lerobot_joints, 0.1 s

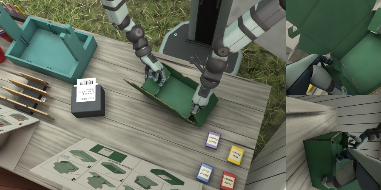R joints 116 15 7 115 -39 25 -117, 502 -84 52, 61 3 -79, 11 99 13, 46, tips 13 10 105, 20 69 105, 5 69 105, -8 34 56. L joints 123 13 34 104 31 7 -12, 532 110 79, -13 1 -99, -98 12 13, 81, tips 12 11 103, 19 -91 104, 5 -90 105, -8 -34 56. Torso joints 677. Base. Camera 920 149 1111, -30 -22 -93, -36 93 -10
{"right_j1.pos": 116.0, "right_j2.pos": 14.8, "right_j3.pos": 6.9, "right_j4.pos": 114.8, "right_j5.pos": -39.0, "right_j6.pos": 25.2, "right_j7.pos": -116.7, "right_grip.pos": 57, "right_thumb_x.pos": 12.8, "right_thumb_y.pos": 10.0, "right_thumb_z.pos": 104.5, "right_index_x.pos": 19.9, "right_index_y.pos": 69.0, "right_index_z.pos": 105.5, "right_middle_x.pos": 5.2, "right_middle_y.pos": 68.7, "right_middle_z.pos": 105.1, "right_ring_x.pos": -8.3, "right_ring_y.pos": 33.6, "right_ring_z.pos": 55.7, "left_j1.pos": 123.1, "left_j2.pos": 13.0, "left_j3.pos": 33.5, "left_j4.pos": 103.5, "left_j5.pos": 30.7, "left_j6.pos": 7.2, "left_j7.pos": -11.8, "left_grip.pos": 100, "left_thumb_x.pos": 12.5, "left_thumb_y.pos": 11.0, "left_thumb_z.pos": 103.1, "left_index_x.pos": 19.2, "left_index_y.pos": -90.6, "left_index_z.pos": 103.6, "left_middle_x.pos": 5.3, "left_middle_y.pos": -89.7, "left_middle_z.pos": 105.0, "left_ring_x.pos": -8.4, "left_ring_y.pos": -33.7, "left_ring_z.pos": 55.7, "t1.pos": 676.5, "forward.pos": 0.0, "left.pos": 0.0, "turn_left.pos": 0.0}

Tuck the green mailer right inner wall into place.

{"right_j1.pos": 116.0, "right_j2.pos": 14.7, "right_j3.pos": 6.9, "right_j4.pos": 114.7, "right_j5.pos": -38.9, "right_j6.pos": 25.1, "right_j7.pos": -116.4, "right_grip.pos": 57, "right_thumb_x.pos": 12.9, "right_thumb_y.pos": 10.1, "right_thumb_z.pos": 104.5, "right_index_x.pos": 20.0, "right_index_y.pos": 68.3, "right_index_z.pos": 105.5, "right_middle_x.pos": 5.2, "right_middle_y.pos": 69.2, "right_middle_z.pos": 105.1, "right_ring_x.pos": -8.3, "right_ring_y.pos": 33.6, "right_ring_z.pos": 55.8, "left_j1.pos": 122.3, "left_j2.pos": 12.6, "left_j3.pos": 33.5, "left_j4.pos": 104.0, "left_j5.pos": 30.9, "left_j6.pos": 7.3, "left_j7.pos": -11.3, "left_grip.pos": 100, "left_thumb_x.pos": 12.4, "left_thumb_y.pos": 11.0, "left_thumb_z.pos": 103.8, "left_index_x.pos": 19.8, "left_index_y.pos": -89.5, "left_index_z.pos": 104.1, "left_middle_x.pos": 5.2, "left_middle_y.pos": -89.5, "left_middle_z.pos": 105.0, "left_ring_x.pos": -8.4, "left_ring_y.pos": -33.5, "left_ring_z.pos": 55.4, "t1.pos": 676.2, "forward.pos": -0.1, "left.pos": 0.1, "turn_left.pos": 0.0}
